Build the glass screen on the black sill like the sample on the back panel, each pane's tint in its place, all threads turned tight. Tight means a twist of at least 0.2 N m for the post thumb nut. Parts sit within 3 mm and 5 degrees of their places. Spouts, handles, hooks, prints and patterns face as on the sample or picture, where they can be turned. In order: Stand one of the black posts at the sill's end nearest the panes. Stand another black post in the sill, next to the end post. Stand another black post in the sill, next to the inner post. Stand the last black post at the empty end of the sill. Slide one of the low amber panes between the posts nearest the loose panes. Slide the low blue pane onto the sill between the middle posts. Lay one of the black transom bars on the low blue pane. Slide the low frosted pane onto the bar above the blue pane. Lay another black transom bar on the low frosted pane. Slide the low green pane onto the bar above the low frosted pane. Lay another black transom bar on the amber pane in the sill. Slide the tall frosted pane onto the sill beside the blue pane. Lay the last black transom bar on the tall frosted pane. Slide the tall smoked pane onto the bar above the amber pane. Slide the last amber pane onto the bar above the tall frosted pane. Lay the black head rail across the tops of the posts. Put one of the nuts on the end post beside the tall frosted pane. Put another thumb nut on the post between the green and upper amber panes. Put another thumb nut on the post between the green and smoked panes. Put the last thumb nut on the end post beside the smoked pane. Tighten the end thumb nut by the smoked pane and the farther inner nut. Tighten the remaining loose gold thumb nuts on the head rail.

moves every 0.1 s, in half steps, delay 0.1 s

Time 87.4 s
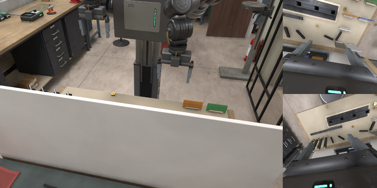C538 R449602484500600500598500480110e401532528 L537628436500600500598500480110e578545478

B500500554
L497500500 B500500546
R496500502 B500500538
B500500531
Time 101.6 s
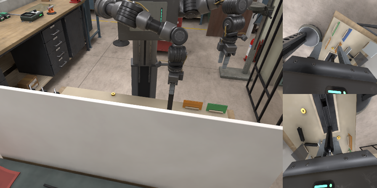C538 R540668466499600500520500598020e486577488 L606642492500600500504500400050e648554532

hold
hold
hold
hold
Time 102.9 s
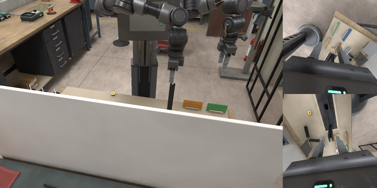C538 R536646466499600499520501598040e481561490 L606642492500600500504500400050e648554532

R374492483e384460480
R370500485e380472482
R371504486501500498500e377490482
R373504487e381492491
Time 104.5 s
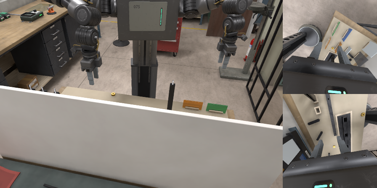C538 R442644455500600500520500598046e400554496 L606642492500600500504500400050e648554532

R373502484e439512536
R374502486e449512533
R377502485e455510531
R386502487
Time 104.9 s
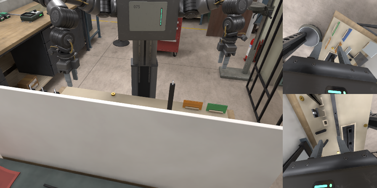C538 R417645452500600500520500598046e388556503 L606642492500600500504500400050e648554532

R410502488
R438502492e477522510
R468502495
R488500499
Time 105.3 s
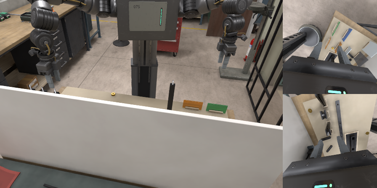C538 R399646450500600500520500598046e382558507 L606642492500600500504500400050e648554532

hold
hold
hold
hold
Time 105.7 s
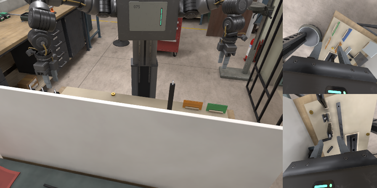C538 R398646450500600500520500598046e382560507 L606642492500600500504500400050e648554532

R500516500
R500532500
R500552500
R501562498
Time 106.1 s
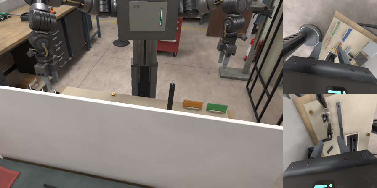C538 R398648450500600500520500598046e381561506 L606642492500600500504500400050e648554532

R500570500e491550488
R500570500e490552490
R500564500
R500556500
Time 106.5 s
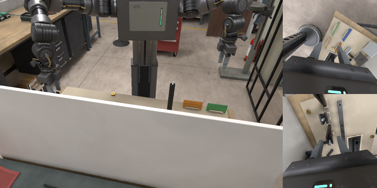C538 R398661449500600500520500598046e380570504 L606642492500600500504500400050e648554532

R500544500e492538497
R502532501
R500518500
R500506500
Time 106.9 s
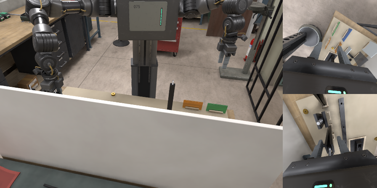C538 R398670449500600500520500598046e379577503 L606642492500600500504500400050e648554532

hold
R502498501500500500460
R500498500500500500460
R500500500500500500460
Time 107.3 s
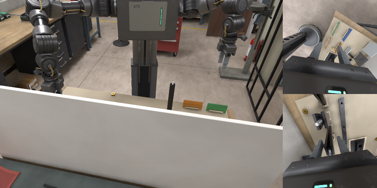C538 R398671449500600500520500598044e379577503 L606642492500600500504500400050e648554532

R499500502500500500471
hold
hold
R500500500
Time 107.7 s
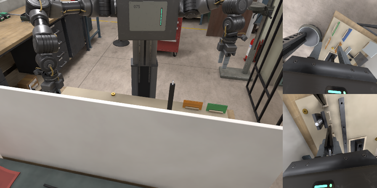C538 R398671449500600500520500598020e379577503 L606642492500600500504500400050e648554532

R500494500
R500486500
R500474500
R500464500
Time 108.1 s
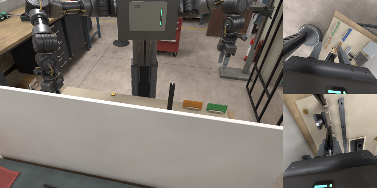C538 R398669449500600500520500598020e379577503 L606642492500600500504500400050e648554532

R500454500
R502444501
R509430502
R522424504
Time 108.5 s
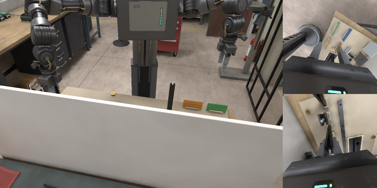C538 R398660449500600500520500598020e379573504 L606642492500600500504500400050e648554532

R559436513e516460499
R594458520e530456491
R620478525e540462481
R626490527e544474473
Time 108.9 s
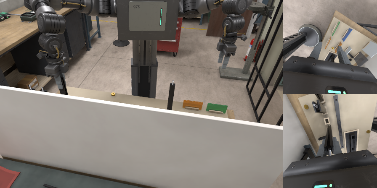C538 R410650452500600500520500598020e381565504 L606642492501600500504500400050e648554532

R626496527e546488467
R624498526e554492463
R622498526e561492461
R623498528e569492460
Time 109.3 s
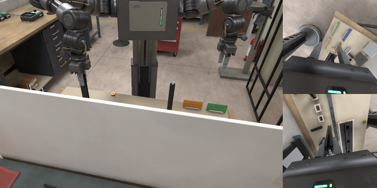C538 R434649457500600500520500598020e391561498 L606642492500600500504500400050e648554532

R626496527e574492461
R626498527e581494462
R624496526e587492464
R623498525e593494466
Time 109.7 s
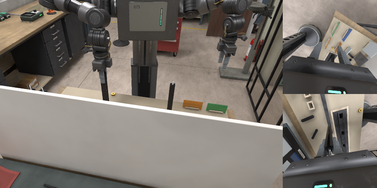C538 R458649462500600500520500598020e405560491 L606642492500600500504500400050e648554532

R624498526e597496469
R623498528e601496475
R623496528
R624496526
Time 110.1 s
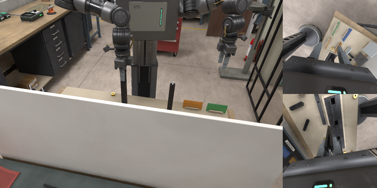C538 R481648467500600500520500598020e424559485 L606642492500600500504500400050e648554532

R620496525
R610496525e603490502
R586498519e584478510
R559498513e560480511
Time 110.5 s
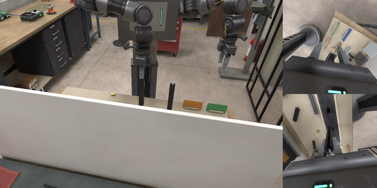C538 R503648471500600500520500598020e444559483 L606642492500600500504500400050e648554532

R528498507
hold
hold
hold
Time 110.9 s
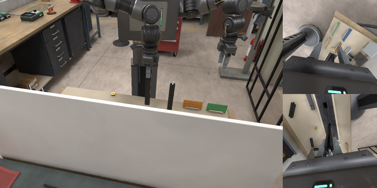C538 R509648473500600500520500598020e452556484 L606642492500600500504500400050e648554532

R500498500
R502506501
R502520501
R502536501
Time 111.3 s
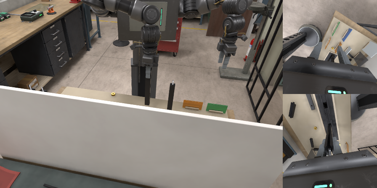C538 R509648473500600500520500598020e452557484 L606642492500600500504500400050e648554532

R500546500
R500544500
R500536500
R500528500
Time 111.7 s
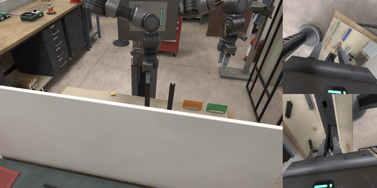C538 R509657472500600500520500598020e453562482 L606642492500600500504500400050e648554532

R500526503
R499532502
R500540500
R498542499e509524495
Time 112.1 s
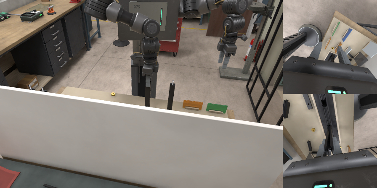C538 R509663473500600500520500598020e454566481 L606642492500600500504500400050e648554532

R500532500
R500520500
hold
hold
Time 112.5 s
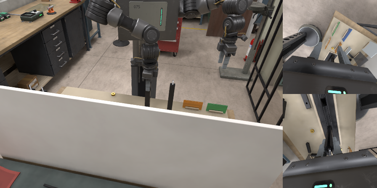C538 R509668472500600500520500598020e455570480 L606642492500600500504500400050e648554532

hold
hold
R500502500500500500520
hold
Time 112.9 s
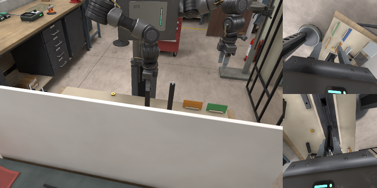C538 R509668472500600500520500598020e455570480 L606642492500600500504500400050e648554532

hold
hold
R499496502
R499480502
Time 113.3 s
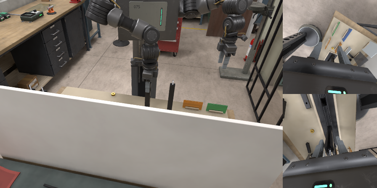C538 R509669473500600500520500598040e455571480 L606642492500600500504500400050e648554532

R498458499
R498426499
R496402499
R483392499
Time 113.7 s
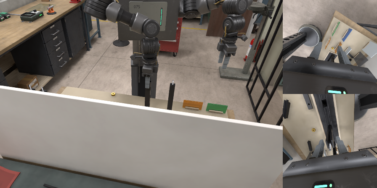C538 R509659472500600500520500598040e454566481 L606642492500600500504500400050e648554532

R461402495e456428524
R425434489e427448519
R394466483500500500506e403470513
R375492481e389492509
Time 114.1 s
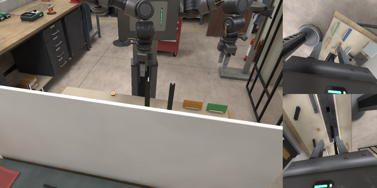C538 R500643471500600500520500598040e446553485 L606642492500600500504500400050e648554532

R372502479e388498514
R372506482
R372504482
R375502481
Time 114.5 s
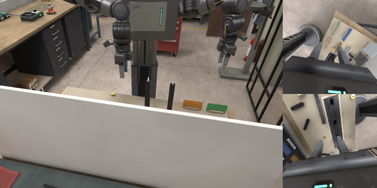C538 R476643467500600500520500598046e424552488 L606642492500600500504500400050e648554532

R375502481
R375504481e409504538
R374504480e414504542
R374504480e418508543
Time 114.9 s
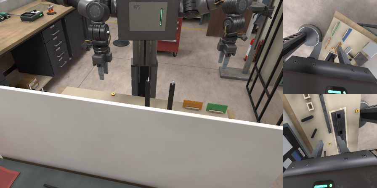C538 R452644464500600500520500598046e404554494 L606642492500600500504500400050e648554532

R374504480e424512542
R375504481e431514543
R374504480e437514542
R374504480e444514540
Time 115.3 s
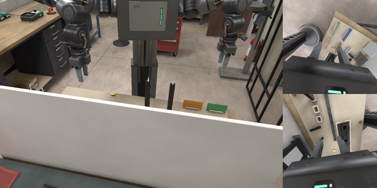C538 R428644460500600500520500598046e390556502 L606642492500600500504500400050e648554532

R374504480e452514536
R375504481e460514532
R375502481e468510528
R380502482
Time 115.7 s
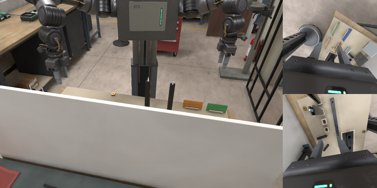C538 R404645456501600500520500598046e380559509 L606642492500600500504500400050e648554532

R388502484
R411504487
R437502489
R469502494
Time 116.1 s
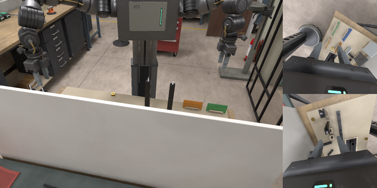C538 R384646454501600500520500598046e375561513 L606642492500600500504500400050e648554532

hold
hold
hold
hold
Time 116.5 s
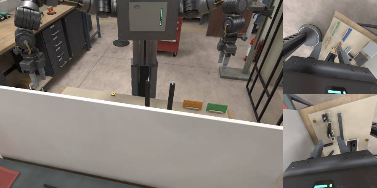C538 R382646453500600500520500598046e375562513 L606642492500600500504500400050e648554532

R501514498
R501530498
R501550498
R501562498e493540489
